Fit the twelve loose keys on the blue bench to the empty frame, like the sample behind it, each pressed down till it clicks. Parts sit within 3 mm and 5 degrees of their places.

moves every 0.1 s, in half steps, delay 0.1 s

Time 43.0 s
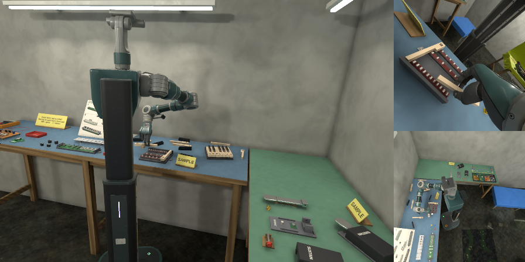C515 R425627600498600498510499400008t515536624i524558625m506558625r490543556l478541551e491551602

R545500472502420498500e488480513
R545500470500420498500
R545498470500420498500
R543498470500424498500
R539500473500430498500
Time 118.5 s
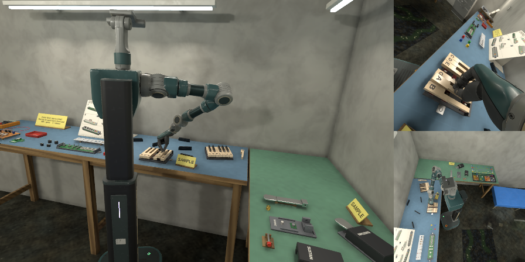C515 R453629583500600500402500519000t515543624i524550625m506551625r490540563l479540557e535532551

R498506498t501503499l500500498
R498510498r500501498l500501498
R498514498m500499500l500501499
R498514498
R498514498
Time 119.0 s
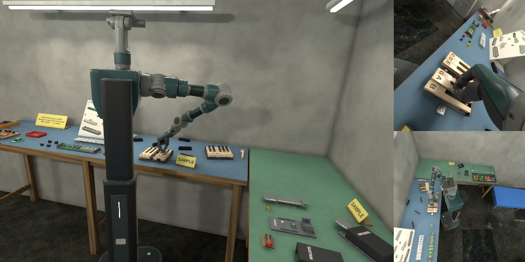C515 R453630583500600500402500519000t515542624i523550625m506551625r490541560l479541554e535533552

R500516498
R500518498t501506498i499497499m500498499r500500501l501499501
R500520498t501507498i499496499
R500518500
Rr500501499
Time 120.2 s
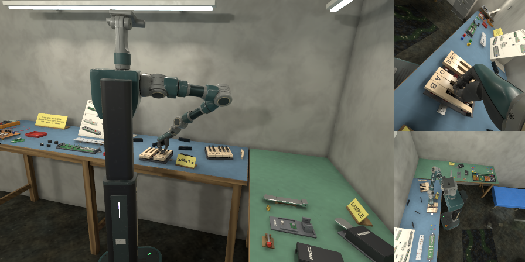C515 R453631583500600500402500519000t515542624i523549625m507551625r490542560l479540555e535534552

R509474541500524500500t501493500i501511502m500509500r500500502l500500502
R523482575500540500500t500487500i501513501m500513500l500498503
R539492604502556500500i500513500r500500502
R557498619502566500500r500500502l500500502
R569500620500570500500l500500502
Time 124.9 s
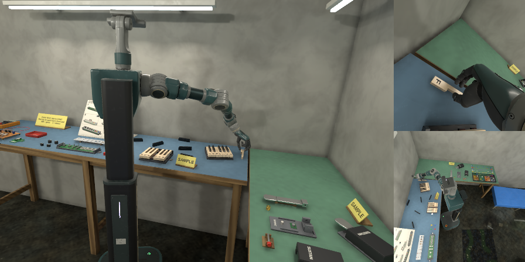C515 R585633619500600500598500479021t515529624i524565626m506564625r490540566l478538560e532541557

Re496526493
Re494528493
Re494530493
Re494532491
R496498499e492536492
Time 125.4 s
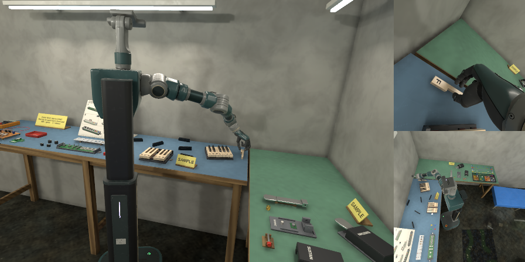C515 R585633619500600500598500479021t515529624i524565626m506564625r490540566l478538560e532546554

Re490538492
Re488542492
Re486544493
R496500499e482548494
Re479548496
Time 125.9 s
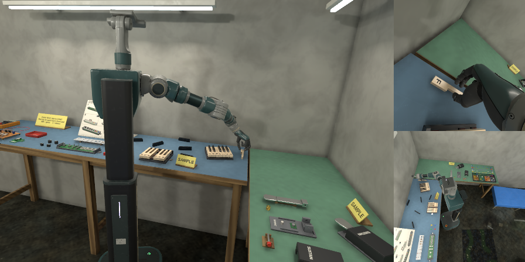C515 R585633619500600500598500479021t515529624i524565626m506564625r490540566l478538560e530555551

Re475550499
Re474550502
Re470552504
Re467550509
Re466548514
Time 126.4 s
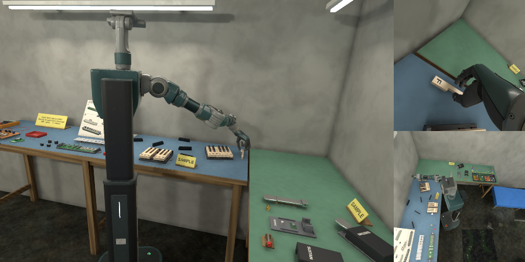C515 R585633619500600500598500478021t515529624i524565626m506564625r490540566l478538560e525567550

Re463544518
R496498499e462542521
Re460538525
Re465532526
hold
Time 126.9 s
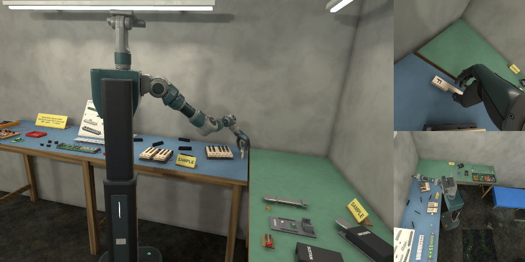C515 R585633619500600501598500478021t515529624i524565626m506564625r490540566l478538560e515578553

hold
hold
R499498494
R499500494
hold
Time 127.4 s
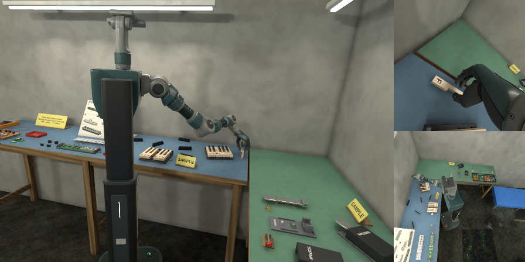C515 R585633619500600500598500478021t515529624i524565626m506564625r490540566l478538560e513580554

R497498497498500500500
hold
hold
hold
R503506493502500500500
R508514490
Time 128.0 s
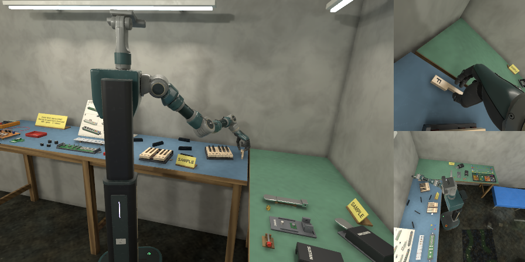C515 R585634619500600499598500478021t515529624i524565626m506564625r490540566l478538560e513580554

R508522488
R505522493t500502500i500496499m500498500
R501520496t500504500i500493499m500496500
R499514496t500504500
R497508497t500504500i500496500m500496500
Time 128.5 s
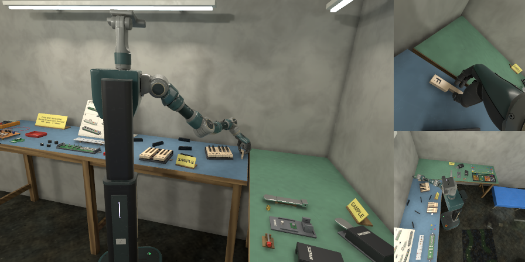C515 R587638617500600500598500478018t515530624i524563625m506563625r490540566l478538560e513581555

R497504497t500504500i500496500m500496500
Rt500499500i500498500m500496500
Ri500501500m500496500
R498500498500502500500t501504499i499499500m500499500
Rt501511497i499496499m500499499r500500498l501501498
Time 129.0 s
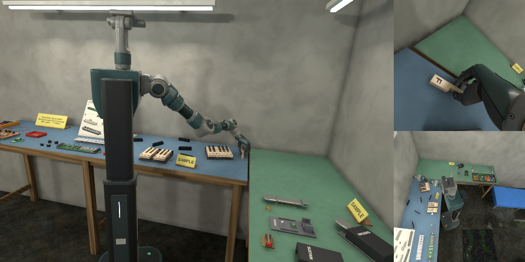C515 R587640617500600500598500478010t515532624i524558625m506558625r490540566l478538560e512581555

Rt502516496i499493498m500497498r500500497l501501497
Rt501514496i499494498
Rm500494497r500500497l501500497
Rr500500497
Rl501500498
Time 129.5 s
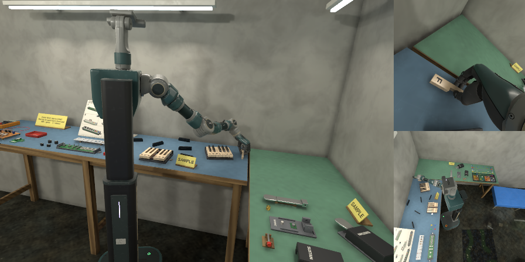C515 R587640617500600500597500477007t515535624i524557625m507558625r490540562l479539556e512581556

R497492497i499493498m499495498r500501497l500500498
R497482497
R487458495502492498500t502512496r500501497l500500498
R469430490502482498500
R439422483502464500500
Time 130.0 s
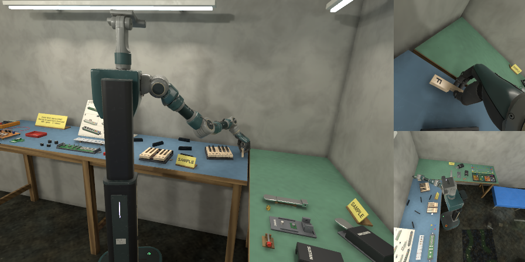C515 R586635617501600501598499481007t515535624i524557626m506558625r490541558l479539553e513581553

R411432477500446500500r500501498l500501499
R387458472500432500500
R375480470502426500500
R368496470502422502500r500501499l500501499
R368502470502420502500
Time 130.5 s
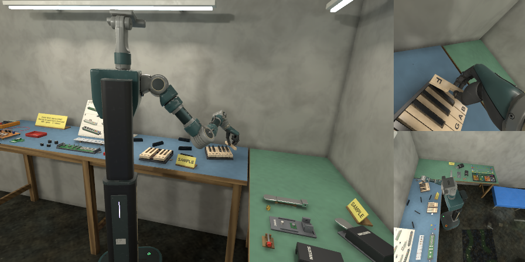C515 R565623612501600502597498525007t515535624i524557626m506558625r490542556l478540552e511587527

R370502469502420502500e489480394
R370502469502420502500
R370502469502420502500
R371502471502420502500
R369502472500420502500
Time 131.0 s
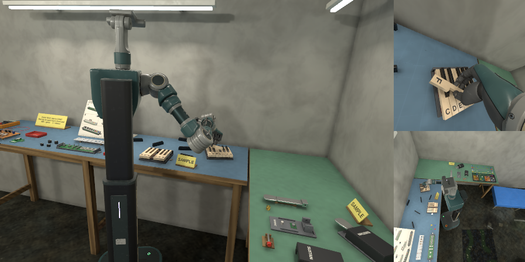C515 R529623604499600503554497584007t515535624i524557626m506558625r490543556l478541551e508582501

R369502472501420504500
R371502471501420504500
R371502471501420504500e539442489
R371502473501420504500e534460507
R369502473501420504500e520486518
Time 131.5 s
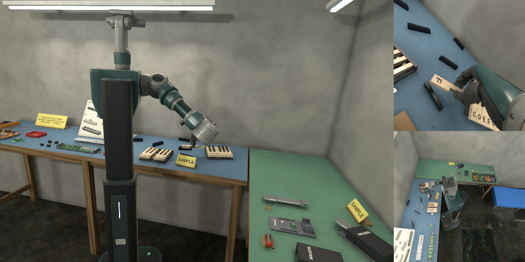C515 R497623596496600502488498599007t515535624i524557626m506558625r490543556l478541551e514568491

R369502473501420504500e524492534
R369500473501420504500
R372502475498422502500
R376502476498424502500
R385502478498430502500
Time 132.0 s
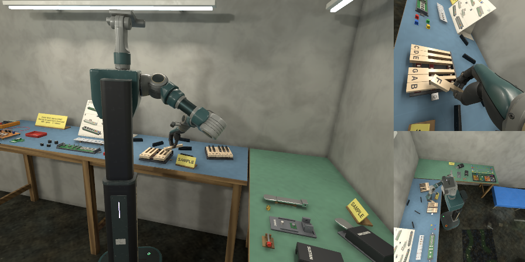C515 R468623590494600499433497574007t515535624i524557626m506558625r490543556l478541551e522564502

R397500480498436502500
R416500482498446502500e504520585
R433502486498458500500e494528565
R451508490498470500500
R466518493500480502500
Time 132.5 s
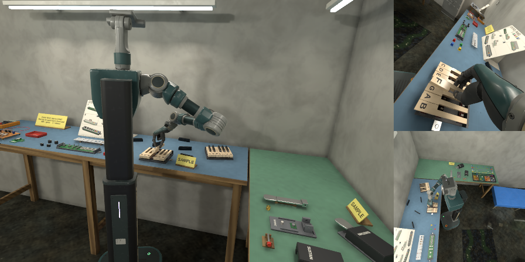C515 R444624585495600494404497529007t515535624i524557626m506558625r490543556l478541551e526567524

R481524496500490502500
R491522496
R496516499500498500500
hold
R498502500500500500500
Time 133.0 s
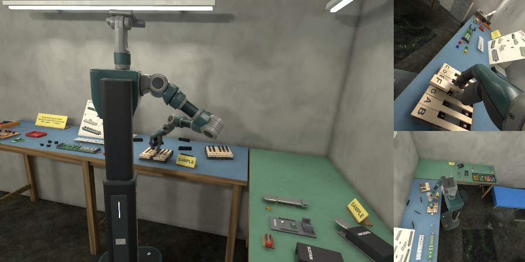C515 R440628584495600494402496522007t515535624i524557626m506558625r490543556l478541551e523572528

hold
hold
Rt501511497i498492497l500501500
hold
hold
hold
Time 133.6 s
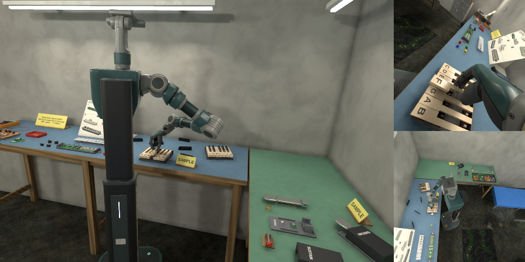C515 R440629584495600493402496522008t514535624i523557625m506558625r490543556l478542551e523572528

hold
hold
R498500500
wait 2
R498500498
hold
R498502500498502498500
R499504504495506497500
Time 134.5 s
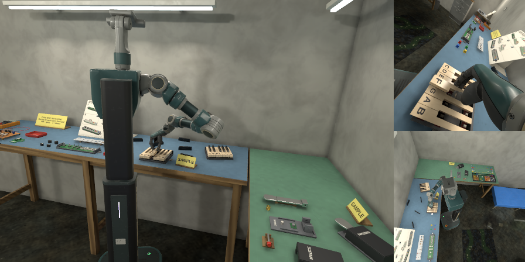C515 R440629585495600493402496522008t514535624i523557625m506558625r490543556l478542551e523573528

R497506505495506497500
R495506503
R494506501
R494504501
R496504499498500500500
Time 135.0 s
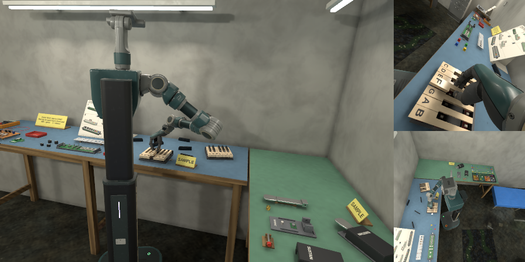C515 R440630586496599491403498525008t514535624i523557625m506558625r490543556l478542551e522574529

R498502498496500501500
R498504500494500501500
R498504500494500501500
R498506500
R498508498498500500500
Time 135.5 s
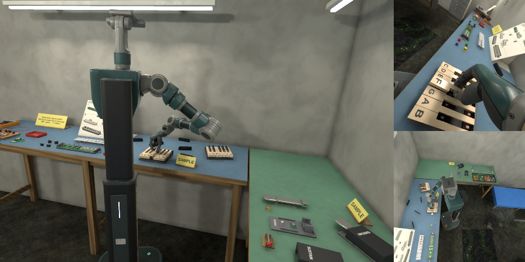C515 R440631586495599487403498525008t514535624i523557625m506558625r490543556l478542551e521576530

R498510498
R500512498
R500512498t503513496i499494497m500497499
hold
hold
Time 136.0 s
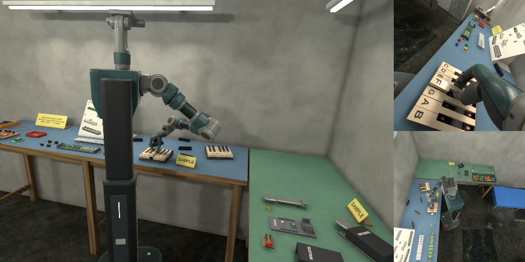C515 R439632586494599487403498525007t515534625i523556625m506557623r490543556l478542551e521576530

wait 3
R502502498
R502496498
R502494498498498498500
R500498498
R498502498
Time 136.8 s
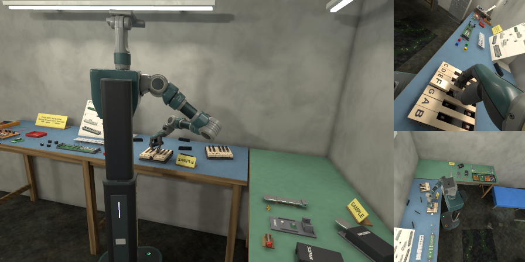C515 R440631586495599486403498524008t515535624i523557625m506558624r490543556l478542551e521575530

R497508497
R498510498
R500512498
R500512498t502513496m500498501
hold
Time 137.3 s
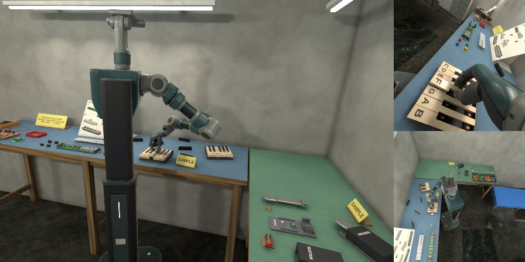C515 R440632586495599487403498524007t515534624i523556625m506557623r490543556l478542551e521576531

hold
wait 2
R502504498
R502496498498498498500
R502496498
hold
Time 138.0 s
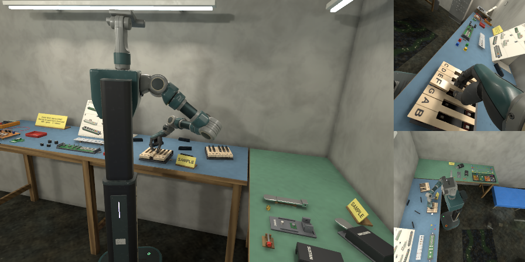C515 R440631586495599487403498523008t515534624i523557625m506558625r490543556l478542551e521575531

R497504497
R497508497i499493498m499496498
R497512497
R499514496
Rm500498501
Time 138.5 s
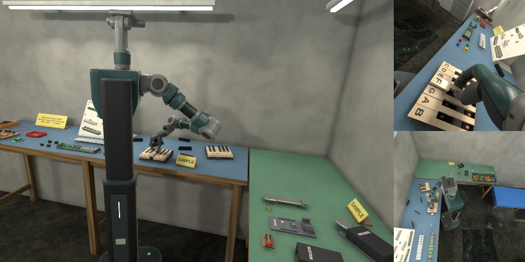C515 R440632586495599486403498523007t515535624i524557625m506557624r490543556l478542551e521576531

R502512498
R502512498500500498500
hold
hold
R498500500500500500500
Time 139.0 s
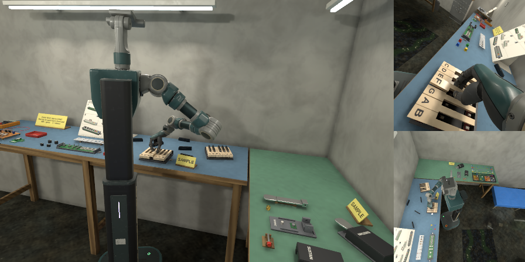C515 R440632586495599487403498523007t515534624i524556625m506557623r490543556l478542551e521575531

hold
hold
hold
R498500498
hold
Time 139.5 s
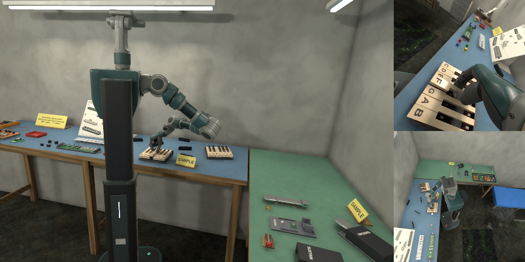C515 R440631586494599487403497523007t515534624i524557625m506557625r490543556l478542551e521575531

hold
hold
R498500498
Rt501514495m500498499
hold
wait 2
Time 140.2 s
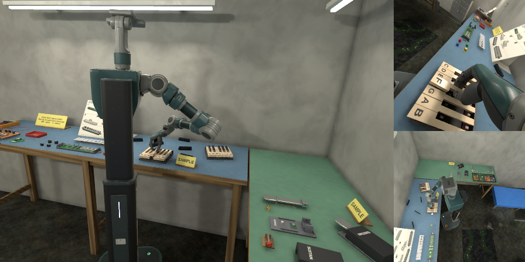C515 R440631586494599487403498523007t515535624i524557625m506558625r490543556l478542551e521575531

Rt501507498i499496498m500498499
Rt500501500i500499500m500499500
Rt500499500i500501500m500501500
Rt500499500i500502500m500502500
Rt500498500i500502500m500503500
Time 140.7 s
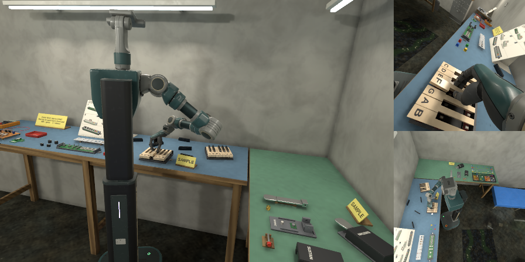C515 R440631586494599487403498523010t515533624i524558626m506558625r490543556l478542551e521575531

Ri500502500m500503500
hold
hold
R500502498
R500506498500500498500
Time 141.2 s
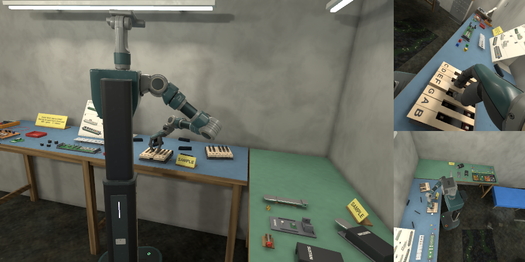C515 R440631586494599487403498523014t515532624i524561625m506561625r490543556l478542551e521575531

R501504496
R501494496503500497500
R501486496509498494500m500500501
R499482496519496492500i500501500r500499502l500499501
R499486496521496491500l501498504
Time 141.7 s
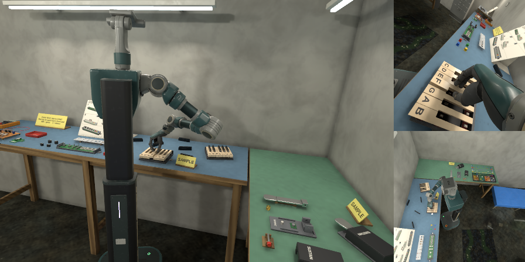C515 R440630586497600491403499522014t515532624i524561625m506562625r490543556l478542551e522574530

R499494496513496495500r500499505l501499503
R498498498i500501500r500499503l501498505
Rr500499507l500500503
Rt500505500i500495500m500495500r500499506l501499505
hold
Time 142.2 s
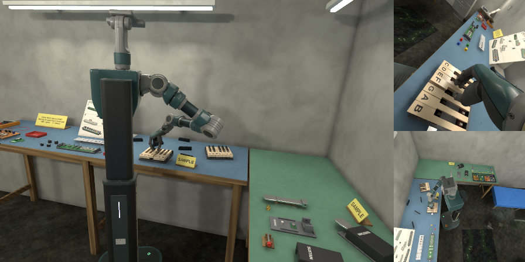C515 R441629586500600499402500520015t515532624i524562625m506562625r490541561l478540556e523573529

Rt500505500i500494500m500494500
Rt500505500i500494500m500494500l500500501
Rt500505500i500494500m500494500
Rt500505500i500495500
Rt500502499i499498499m500499499
